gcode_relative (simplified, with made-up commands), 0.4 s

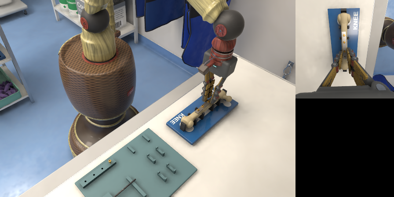R 640 -154 80, 0 0 -100, -96 28 0, 15. Base. Camera 757 -825 730, -34 61 -72, 88 48 0

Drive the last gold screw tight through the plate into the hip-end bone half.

G91 G1 X-0.2 Y0.0 Z-2.1 A-0.4 B-0.1 C0.0 S15.0
